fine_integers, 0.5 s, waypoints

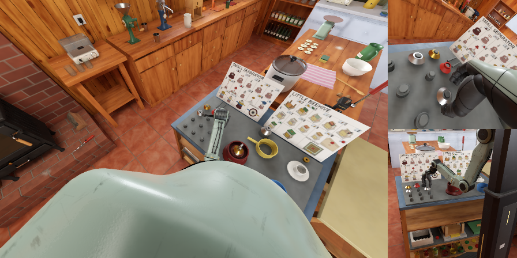R 645 155 74, 0 0 -100, 99 14 0, 69, tips 19 12 149, 31 100 150, 8 101 150, -13 48 79. Base. Camera 89 34 852, 45 26 -85, 50 -87 0
64548,15539,7369,-20650,-23656,-10,6922,1933,1206,14884,3074,10013,14999,795,10063,15011,-1342,4816,7919,0,0,0

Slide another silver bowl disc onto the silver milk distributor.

64648,15366,3369,-20649,-23644,10,6140,1933,1614,14885,3073,9697,14999,795,9744,15012,-1345,4817,7870,0,2,0
